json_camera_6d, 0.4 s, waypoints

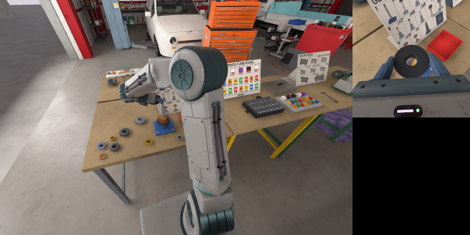R -127 -107 753, 29 -3 96, 92 26 -28, 76. Camera 723, 0 -72 -69
{"arm": {"position": [-0.127, -0.107, 0.753], "rotation": [0.245, -0.964, -0.101, 0.924, 0.264, -0.276], "gripper": 0.076}}

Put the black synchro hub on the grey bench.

{"arm": {"position": [-0.214, 0.013, 0.758], "rotation": [0.164, -0.983, -0.081, 0.967, 0.177, -0.183], "gripper": 0.065}}
